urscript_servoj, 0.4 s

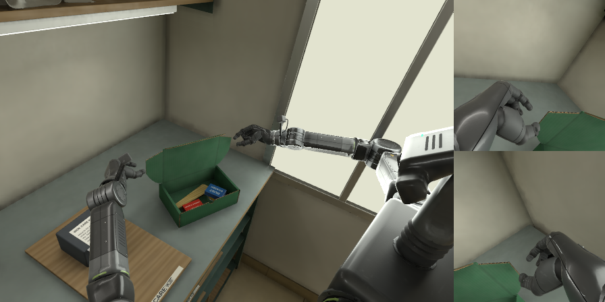R joints 78 65 -82 97 42 -21 113, 626 -268 1028, 47 74 -48, 86 -51 5, 14, tips 15 27 124, 15 68 126, 7 44 74, -10 40 66, -22 39 60. L joints 73 37 -65 67 96 -29 42, 701 132 1028, 17 -86 -48, -98 -17 -5, 14, tips 15 -27 124, 16 -67 125, 7 -44 75, -10 -40 66, -21 -39 60. Torso joints 289. Base. Camera 83 468 1621, 51 -64 -58, -71 -69 14
servoj([1.3561, 1.1291, -1.4336, 1.7003, 0.7342, -0.3739, 1.9788]) # right
rq_move(218) # right
set_thumb([0.015, 0.027, 0.124]) # right
set_index([0.015, 0.068, 0.126]) # right
set_middle([0.007, 0.044, 0.074]) # right
set_ring([-0.010, 0.040, 0.066]) # right
set_little([-0.022, 0.039, 0.060]) # right
servoj([1.2666, 0.6374, -1.1280, 1.1647, 1.6754, -0.5080, 0.7259]) # left
rq_move(219) # left
set_thumb([0.015, -0.027, 0.124]) # left
set_index([0.016, -0.067, 0.125]) # left
set_middle([0.007, -0.044, 0.075]) # left
set_ring([-0.010, -0.040, 0.066]) # left
set_little([-0.021, -0.039, 0.060]) # left
set_torso([0.289])
set_base([0.000, 0.000, 0.0000])

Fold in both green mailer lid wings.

servoj([1.3513, 1.1228, -1.4282, 1.7000, 0.7246, -0.3794, 1.9852]) # right
rq_move(219) # right
set_thumb([0.015, 0.026, 0.124]) # right
set_index([0.015, 0.067, 0.126]) # right
set_middle([0.007, 0.043, 0.074]) # right
set_little([-0.021, 0.039, 0.059]) # right
servoj([1.2635, 0.6357, -1.1231, 1.1582, 1.6827, -0.5106, 0.7137]) # left
rq_move(220) # left
set_index([0.015, -0.067, 0.125]) # left
set_ring([-0.010, -0.041, 0.066]) # left
set_base([0.000, 0.000, 0.0001])
